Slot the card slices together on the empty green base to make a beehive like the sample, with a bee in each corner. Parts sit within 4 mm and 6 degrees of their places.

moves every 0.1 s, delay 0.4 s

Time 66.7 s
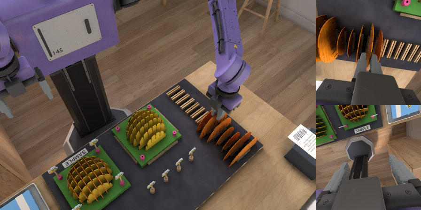C555 R413638350500600500417500444094e329594348 L545684370500600500436500577012e533607450

L500493500
L500484500
L499468500500499500500e498491506
L496455501500497500500
L490446501500491500500
L482445500500485500500
L475450498500480500500
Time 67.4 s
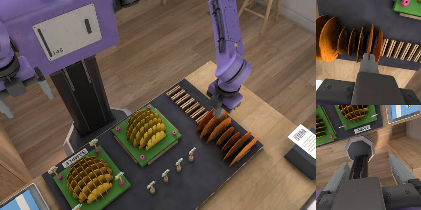C555 R413638350500600500417500444094e329594348 L545681370500600500436500577001e533605451

L471457497500478500500
L470464497500478500500
L470469497501478500500e485479498
L469475497501478500500
L469479496500478501500
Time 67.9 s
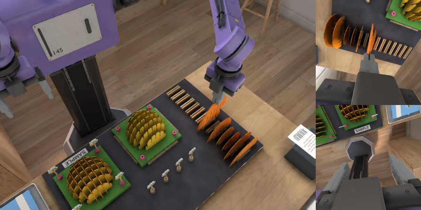C555 R413638350500600500417500444094e329594348 L538659370500600500423500563001e528594453

L469483495500478500500
L469486495500478500500
L469490496500478500500
L469493496500478501500
L469497496500478501500
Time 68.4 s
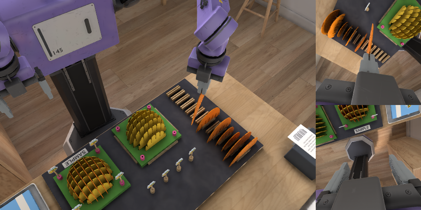C555 R413638350500600500417500444094e329594348 L526647369500600500407500537001e522587452

L469500496500478500500
L469502496500478500500e483489493
L469503496500478500500
L469505496500478501500
L470506496500478500500
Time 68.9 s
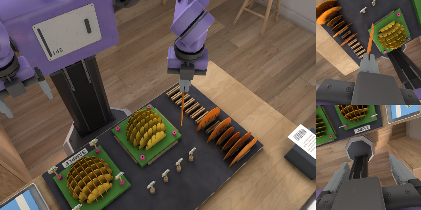C555 R413638350500600500417500444094e329594348 L511643366500600500400500501001e512578449

L470508497500478500500
L470509497500478500500
L471510498500478500500
L474512498500480500500
L479513500500483500500e487496494
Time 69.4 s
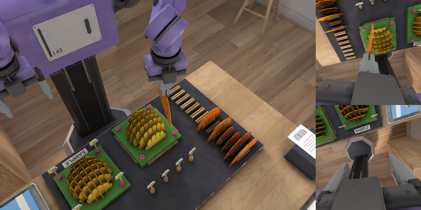C555 R413638350500600500417500444094e330594348 L498645365500600500406500467001e504573446

L485515501500486501500
L492514501
L497514501500496500500
L499509500
hold
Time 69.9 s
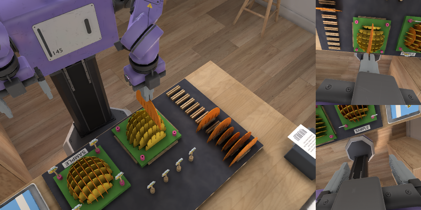C555 R413638350500600500417500444094e330594348 L487650364501600501419501442001e496570443

hold
hold
hold
L500502501
L500505501
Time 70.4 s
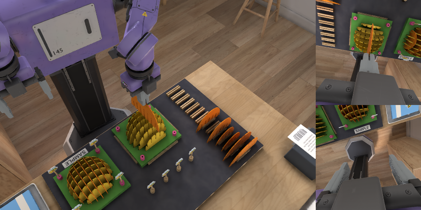C555 R413638350500600500417500444094e329595348 L485655364500600501423501436001e495570442

L500509500
L500513500
L500518500
L500522500
L500525500
L500525500
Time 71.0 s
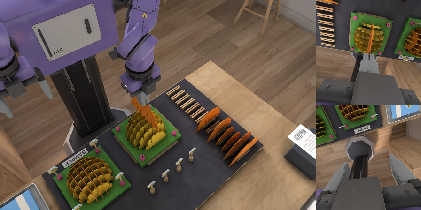C555 R413638350500600500417500444094e329595348 L484657364500600501423500436001e495571441

L500525501499500500500
L500525500
L501526500e505508490
L500525500
L500520501
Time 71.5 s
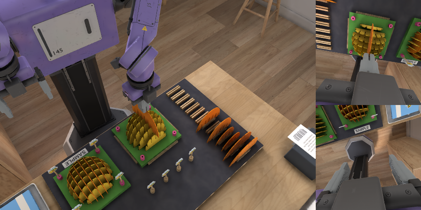C555 R413638350500600500417500444094e329595348 L484667364500600501423501436001e496573437

L500513500
L500506500
hold
hold
hold
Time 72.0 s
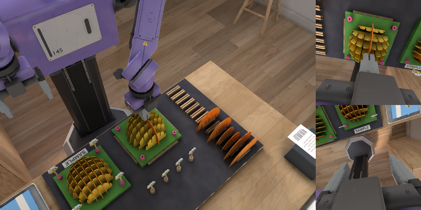C555 R413638350500600500417500444094e329594348 L485677364500600500423500436001e497576433

L500500500500500500510
L500500500500500500507
hold
hold
L500499500
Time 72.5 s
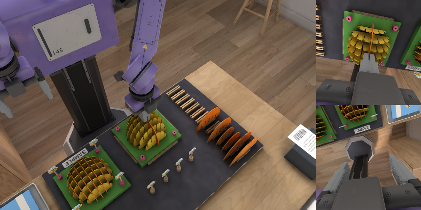C555 R413638350500600500417500444094e329595348 L485678364500600500423500436001e497576432

L500493500
L502487499500501500500
L507482497500506500500
L515481496500511500500
L527483497500517500500
L537487500500520500505
